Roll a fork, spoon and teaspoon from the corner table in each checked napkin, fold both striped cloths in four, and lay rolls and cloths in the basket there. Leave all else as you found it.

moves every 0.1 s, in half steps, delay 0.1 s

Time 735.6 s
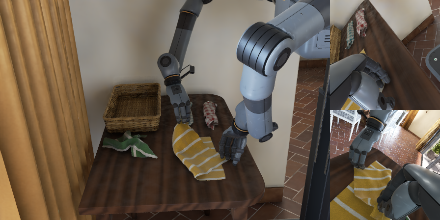C524 R516639535514599500516498401000t516535623i523544622m506548625r487547621e537529607 L553661501483597484514486402029t516476623i526430625m506431625r485430621e550548423

R516508498500500504500 L514504482
R518508498 L512504483500498500500
R518506498500500502500 L512504484500498500500
R516506500500500504500 L510504485498496500500i500500499e520508482
R516508500 L512504484498496500500e524510479
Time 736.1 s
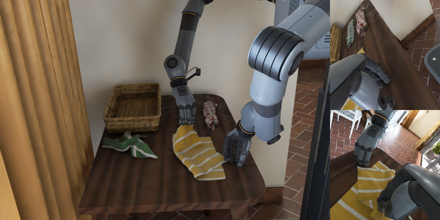C524 R520641534511599501516499401000t516535623i523544622m506548625r487547621e538530609 L556661497483597483517486402029t516476623i526430625m506431625r485430621e554549418

R516508500498500502500 L512502484500496500500e522508481
R510504499 Le513504488
hold
Li500500501
hold
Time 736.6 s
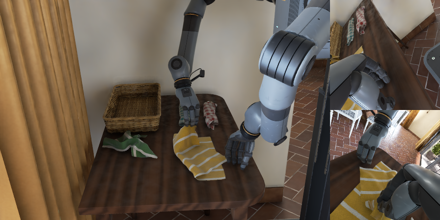C524 R523642534509600500516498401000t516535623i523544622m506548625r487547621e539531610 L557662494483597483519486403029t516476623i526431624m506431625r485430621e559551414

R500500500
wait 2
L500498498i500498500
L500492498
L500488500i500499500
L500488502
